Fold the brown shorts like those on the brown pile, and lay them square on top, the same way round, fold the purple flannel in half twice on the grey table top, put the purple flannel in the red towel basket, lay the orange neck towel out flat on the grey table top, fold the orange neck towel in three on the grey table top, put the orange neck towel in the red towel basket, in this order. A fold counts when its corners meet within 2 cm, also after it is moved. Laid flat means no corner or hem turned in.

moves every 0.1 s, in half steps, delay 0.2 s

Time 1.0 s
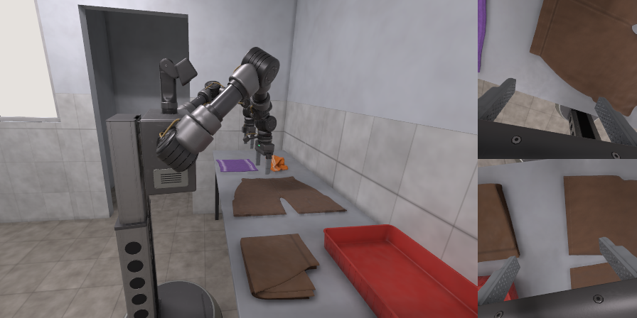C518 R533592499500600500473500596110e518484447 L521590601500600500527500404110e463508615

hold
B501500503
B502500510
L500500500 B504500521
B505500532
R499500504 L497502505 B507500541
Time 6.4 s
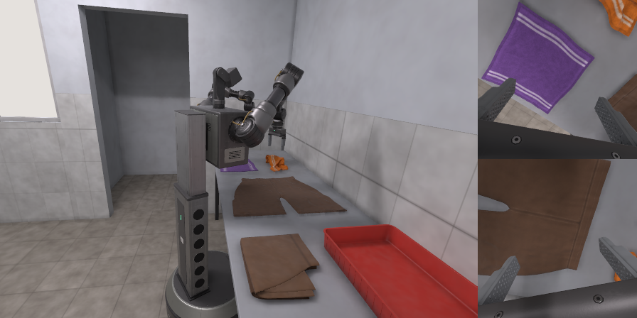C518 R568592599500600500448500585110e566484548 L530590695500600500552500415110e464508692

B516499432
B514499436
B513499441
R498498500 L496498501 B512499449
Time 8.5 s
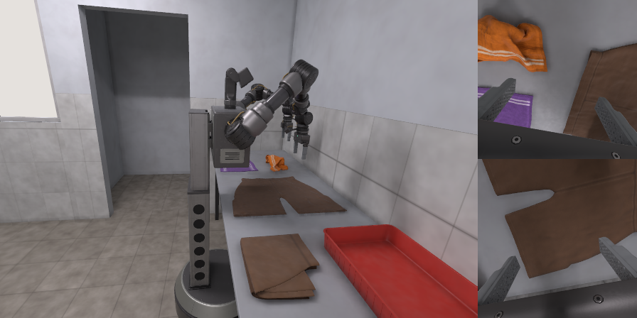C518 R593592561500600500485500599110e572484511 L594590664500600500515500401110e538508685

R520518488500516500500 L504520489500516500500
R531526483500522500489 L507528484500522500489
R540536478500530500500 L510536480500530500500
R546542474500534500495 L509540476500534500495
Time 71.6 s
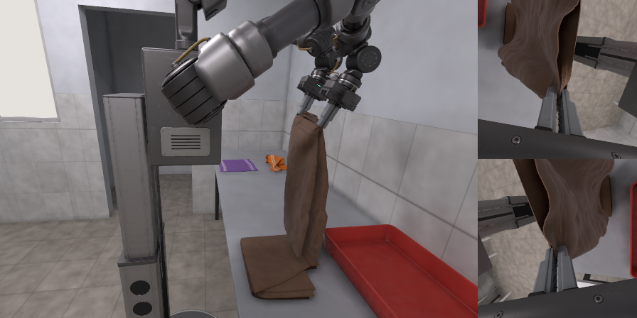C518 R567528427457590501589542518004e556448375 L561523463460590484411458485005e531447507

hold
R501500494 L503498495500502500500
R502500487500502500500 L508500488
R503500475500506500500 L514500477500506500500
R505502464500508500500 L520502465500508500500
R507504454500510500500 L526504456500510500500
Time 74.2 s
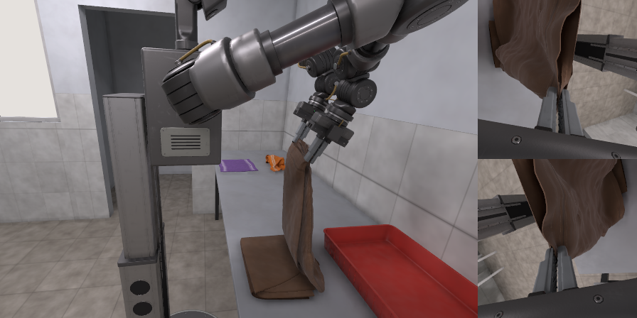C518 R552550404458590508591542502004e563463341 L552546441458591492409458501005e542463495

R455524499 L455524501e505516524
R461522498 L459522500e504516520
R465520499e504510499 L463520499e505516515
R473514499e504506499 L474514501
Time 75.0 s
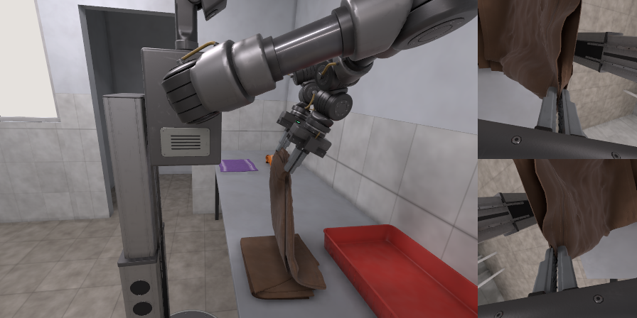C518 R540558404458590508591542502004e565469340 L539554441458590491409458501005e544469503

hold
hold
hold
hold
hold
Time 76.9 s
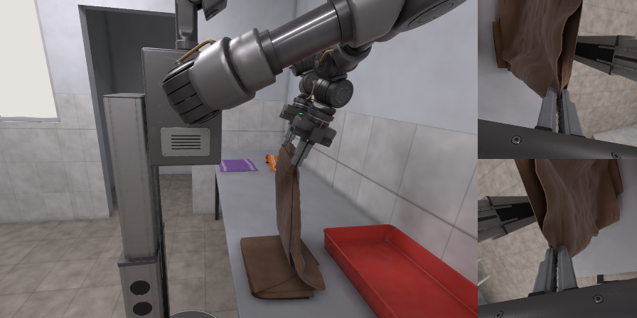C518 R546551404471595508596529502004e562463339 L545547441471595491404471500005e541463503

R537462501498502470500 L537458503500498469500
R535464501500502467500 L535462503500498467500
R533466500500502467500 L533464501501498467500
R533468500499502465500 L531464500501500465500
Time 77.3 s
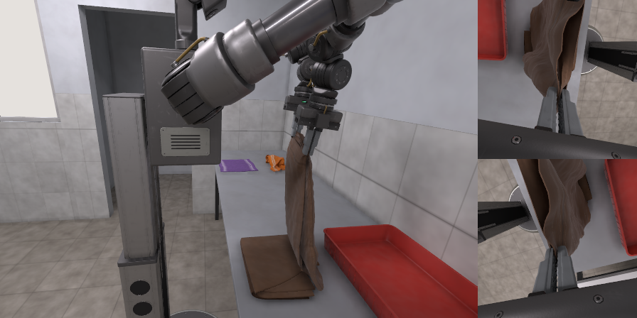C518 R553543404491599508600509501004e557453339 L553539441491599491400491500005e537455504

R530470498499502465500 L530464498501498465500
R530470498501500463500 L531466500499498465500
R529472500499500465500 L529468500499498465500e475468497
R527472501499502465500e476466521 L527470503499500465500
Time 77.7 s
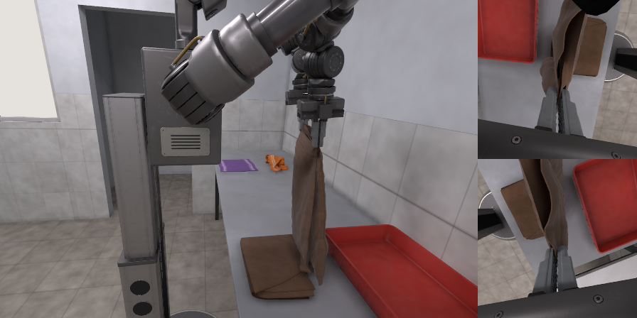C518 R559537404513599509599487500004e552446340 L559532441513599491401513499005e532448504

R523476502500502467500e478468523 L523474502501500467500
R516482501500502471500e482472524 L519478502500498471500
R512488500500500480500 L510484500500498480500
R508492498500500488500 L508490500499500486500
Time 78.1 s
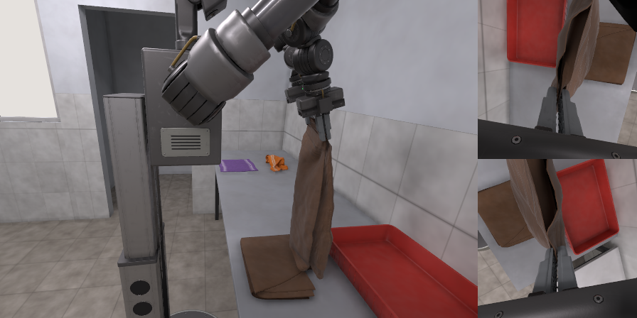C518 R564532404535593509594465499004e548440344 L564527441535593492406535498005e528443504

R506496499499500494500
hold
hold
hold
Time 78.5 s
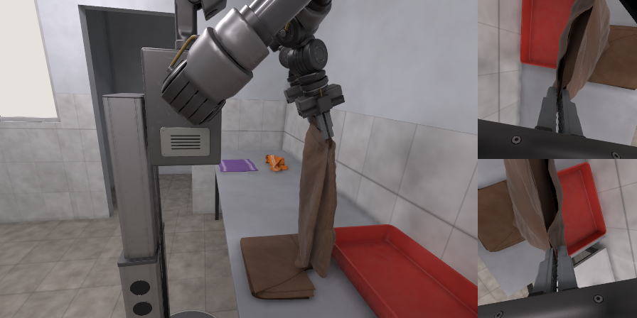C518 R566531404542590509591458499004e546438346 L566525441542590491409542498005e527441503

hold
hold
hold
hold
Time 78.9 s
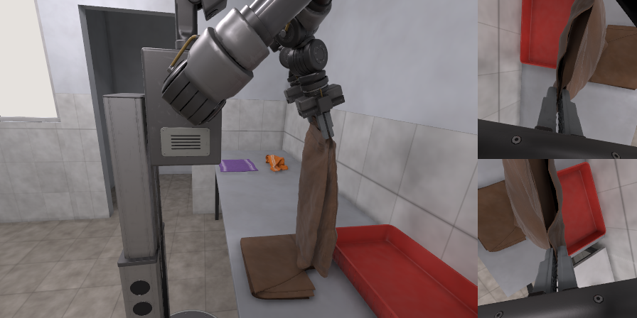C518 R566531404542590509591458499004e546438347 L566525441542590491409542498005e527441503

hold
hold
hold
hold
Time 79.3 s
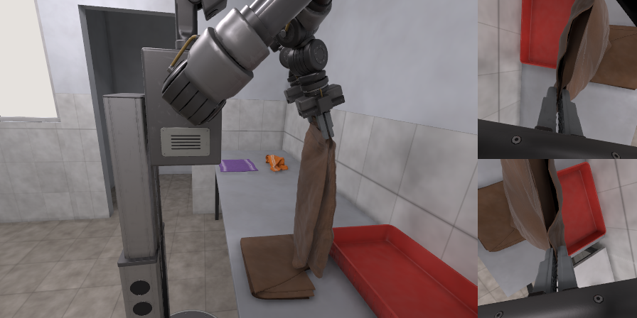C518 R566531404542590509591458499004e546438347 L566525441542590491409542498005e527441503

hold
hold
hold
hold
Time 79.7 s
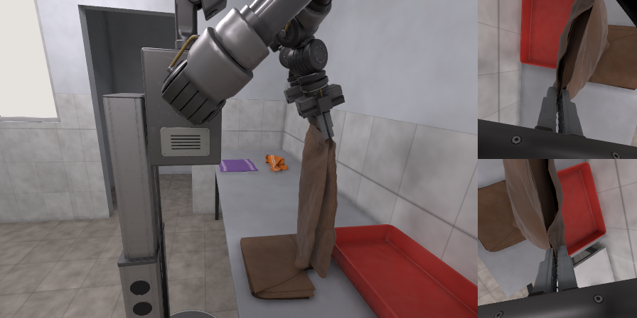C518 R566531404542590509591458499004e546438347 L566525441542590491409542498005e527441503

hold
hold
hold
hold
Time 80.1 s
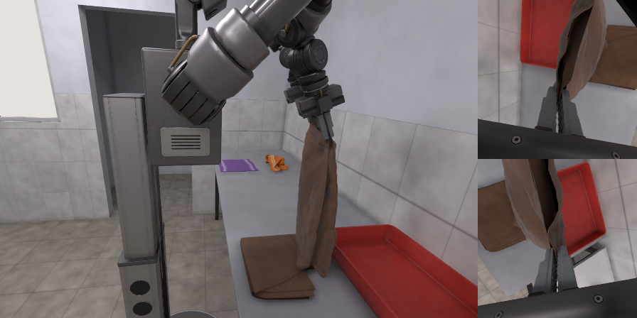C518 R566531404542590509591458499004e546438347 L566525441542590491409542498005e527441503

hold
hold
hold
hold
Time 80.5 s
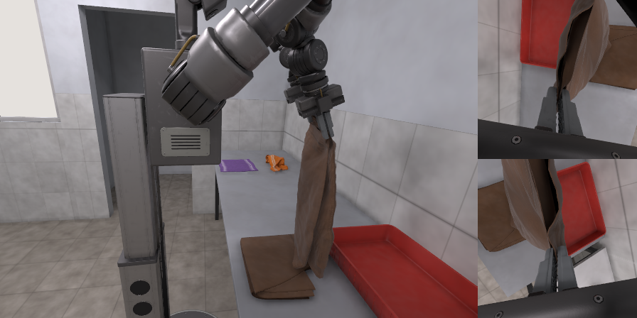C518 R566531404542590509591458499004e546438347 L566525441542590491409542498005e527441503

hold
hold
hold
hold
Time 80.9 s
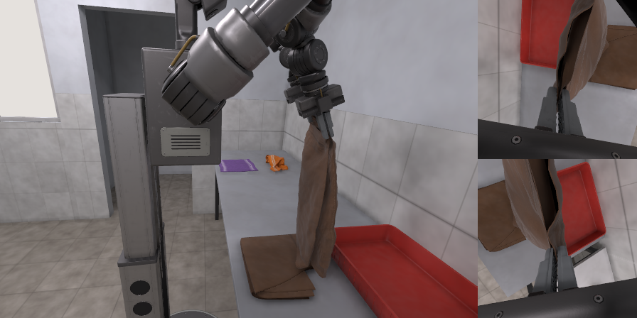C518 R566531404542590509591458499004e546438347 L566525441542590491409542498005e527441503

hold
R498496500 L498496502500498500500
R499494504500498500500 L497494505
R500488510500496502500 L494490511500494502500
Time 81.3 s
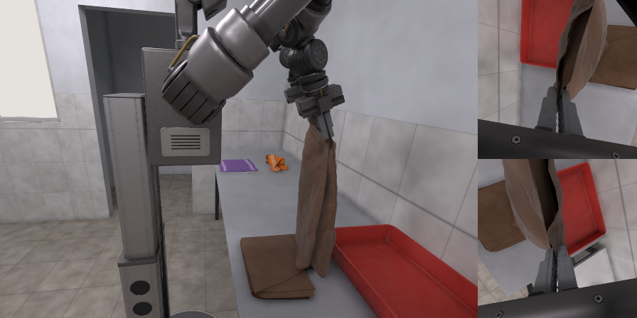C518 R566531404542590509591458499004e546438347 L566525441542590491409542498005e527441503

R501482514498494502500 L491488518500492502500
R502476520499492504500 L490484522501492504500
R502474522499490504500 L489484525501492504500
R502476522499490504500 L488484523501490504500
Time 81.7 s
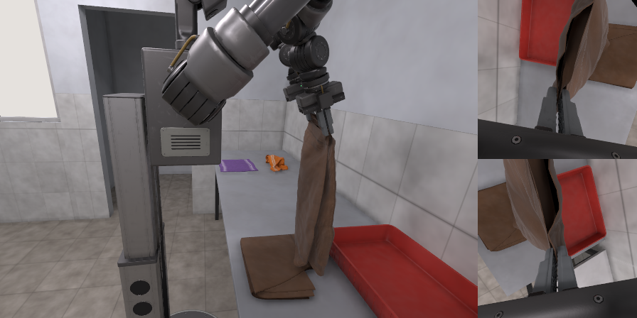C518 R566529406540591510591459502004e546437346 L565524443541591493409540494005e526440504

R500478518499492504500 L490486520500490502500
R501484514500494502500 L493488514500494502500
R500490508 L496492509500496502500
R501494504500498500500
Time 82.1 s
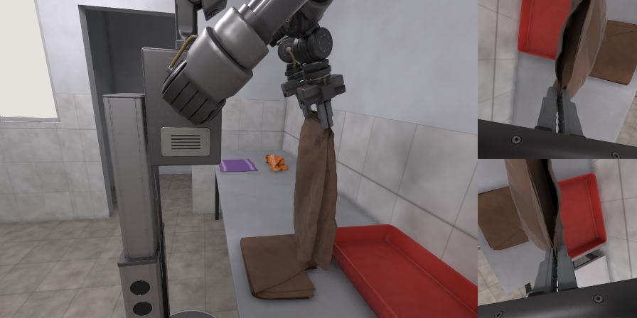C518 R566524410537592512592462508004e545437346 L563521447539592495408538489005e523438507

hold
hold
hold
hold
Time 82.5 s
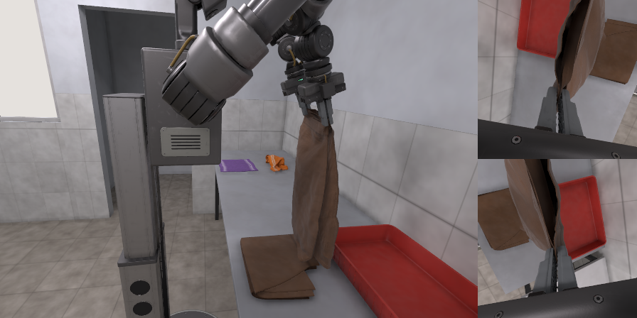C518 R567523411536592512592463509004e545436346 L562520448538592496408537488005e523438508

hold
B500500503
B501500512
B503500526
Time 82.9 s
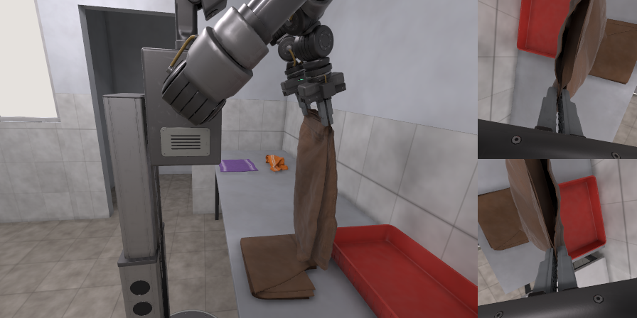C518 R567523411536592512592463509004e545436346 L562520448538592496408537488005e523438508

R499500504 L499498506 B505500541
B506500555
L500500510 B507500565
B508501571
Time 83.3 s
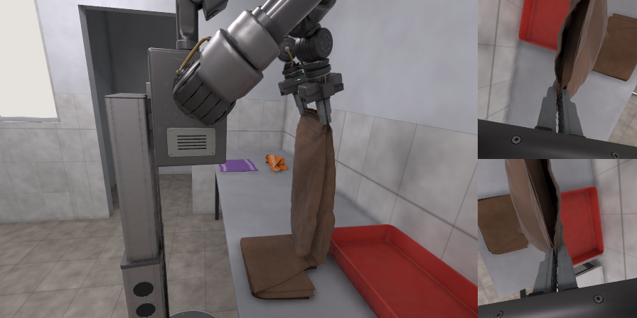C518 R569523421535592516591462517004e551436353 L561520457538592500409537480005e518438513

R498498502 B509501574
R498498498500498500500 B509501574
L498498498 B508501572
B507500566
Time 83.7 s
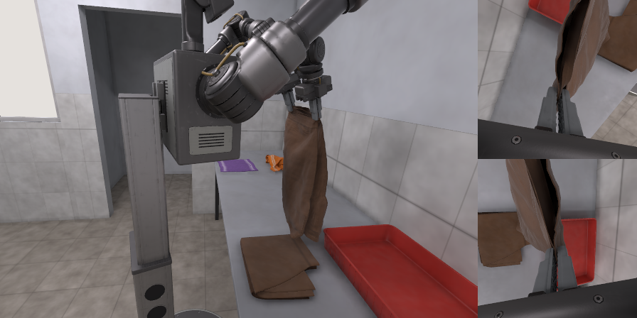C518 R570524448531592522586463535004e566436375 L555521482538592507416537462005e502438526

B506500557
L498498498 B505500546
R499498496 B504500533
B502500517
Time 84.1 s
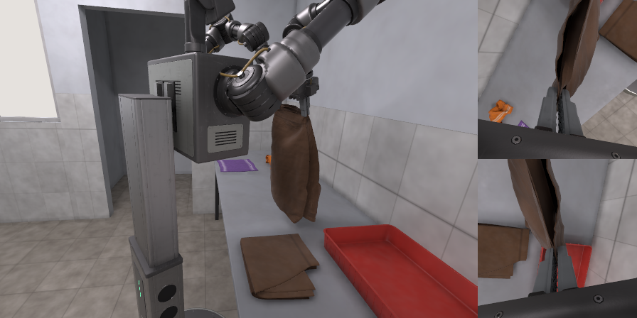C518 R566524470526592528577463551004e577437399 L545521501536592514424537447005e484438535

R503498493 L503498493
R502498491
hold
hold
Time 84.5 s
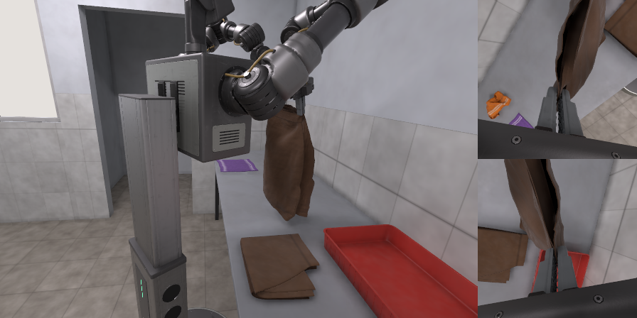C518 R565523476525592529575463555004e579437408 L542521505535592516427537443005e478438537

hold
hold
hold
R504498501 L502498502
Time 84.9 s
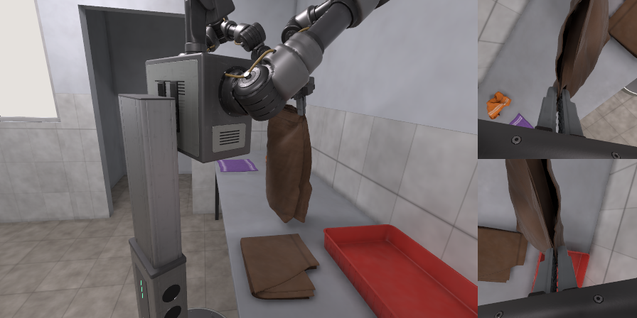C518 R565523475525592529575463555004e579437407 L543520505535592516427537443005e478438536

R509498504 L507498503
R516500511502500498500 L515498511502498498500
R525500522 L522500520504498497500
R533500532503498495500 L531500531503498495500
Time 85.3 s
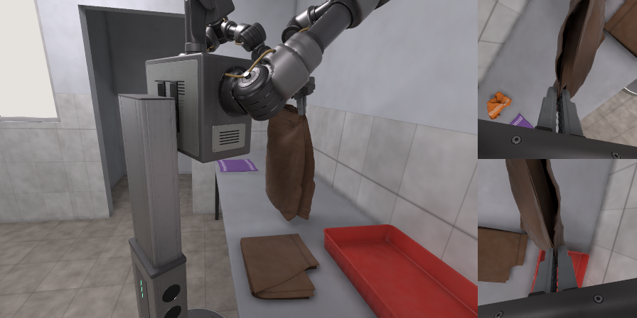C518 R566523476525592529575463555004e580437407 L544520505535592516427538443005e478438537

R542500538503496495500 L538500537503496495500
R550500543505496493500 L545500542503496493500
R554500546505498493500 L550500543505496493500
R557500548507498493500e507516517 L552500545507496493500
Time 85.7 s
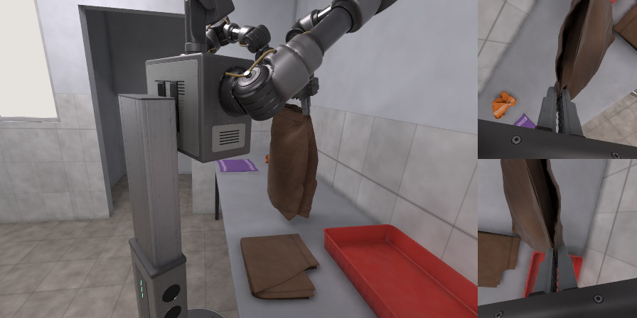C518 R573524482526591531573460555004e582439409 L550521511537591518429540443005e480440538

R555500548505498493500 L550502545507496493500
R555500548507496493500 L552500547505496493500e516512499
R553500549505496493500 L550500547505496493500e516512499
R553502549507498493500 L550502547505496493500e518514498
